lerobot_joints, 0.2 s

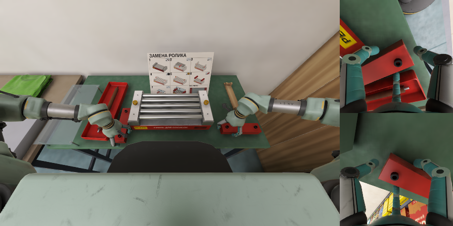R joints 78 63 -113 112 -130 74 -55, 389 -346 36, -1 0 -100, 0 -100 0, 86, tips 0 -51 147, 44 25 147, -44 25 147. L joints 85 57 -126 126 -139 71 -122, 336 286 37, 0 0 -100, -100 1 0, 86, tips 0 51 147, 44 -25 147, -44 -25 147. Torso joints 437. Base. Head 0 57. Camera 96 0 659, 54 0 -84, 0 -100 0
{"right_j1.pos": 78.4, "right_j2.pos": 62.6, "right_j3.pos": -112.6, "right_j4.pos": 112.3, "right_j5.pos": -129.7, "right_j6.pos": 73.6, "right_j7.pos": -55.0, "right_grip.pos": 60, "right_thumb_x.pos": 0.0, "right_thumb_y.pos": -51.2, "right_thumb_z.pos": 147.0, "right_index_x.pos": 43.8, "right_index_y.pos": 25.3, "right_index_z.pos": 146.7, "right_middle_x.pos": -44.1, "right_middle_y.pos": 25.0, "right_middle_z.pos": 146.5, "left_j1.pos": 84.6, "left_j2.pos": 57.0, "left_j3.pos": -125.7, "left_j4.pos": 126.0, "left_j5.pos": -138.8, "left_j6.pos": 71.4, "left_j7.pos": -122.4, "left_grip.pos": 60, "left_thumb_x.pos": 0.0, "left_thumb_y.pos": 50.8, "left_thumb_z.pos": 146.9, "left_index_x.pos": 44.0, "left_index_y.pos": -25.3, "left_index_z.pos": 146.5, "left_middle_x.pos": -43.9, "left_middle_y.pos": -25.3, "left_middle_z.pos": 146.6, "t1.pos": 437.0, "forward.pos": 0.0, "left.pos": 0.0, "turn_left.pos": 0.0, "pan.pos": 0.0, "tilt.pos": 57.3}

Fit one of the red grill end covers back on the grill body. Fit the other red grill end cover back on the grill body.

{"right_j1.pos": 77.5, "right_j2.pos": 62.3, "right_j3.pos": -112.6, "right_j4.pos": 111.7, "right_j5.pos": -130.0, "right_j6.pos": 72.7, "right_j7.pos": -54.6, "right_grip.pos": 61, "right_thumb_x.pos": 0.0, "right_thumb_y.pos": -51.1, "right_thumb_z.pos": 147.0, "right_index_x.pos": 44.1, "right_index_y.pos": 25.1, "right_index_z.pos": 146.7, "right_middle_x.pos": -44.4, "right_middle_y.pos": 25.1, "right_middle_z.pos": 146.5, "left_j1.pos": 83.4, "left_j2.pos": 56.7, "left_j3.pos": -125.7, "left_j4.pos": 125.2, "left_j5.pos": -139.6, "left_j6.pos": 70.6, "left_j7.pos": -121.8, "left_grip.pos": 61, "left_thumb_x.pos": 0.0, "left_thumb_y.pos": 51.4, "left_thumb_z.pos": 147.2, "left_index_x.pos": 44.5, "left_index_y.pos": -25.6, "left_index_z.pos": 146.6, "left_middle_x.pos": -44.6, "left_middle_y.pos": -25.1, "left_middle_z.pos": 146.7, "t1.pos": 437.0, "forward.pos": -0.1, "left.pos": 0.1, "turn_left.pos": 0.0, "pan.pos": -0.1, "tilt.pos": 57.2}
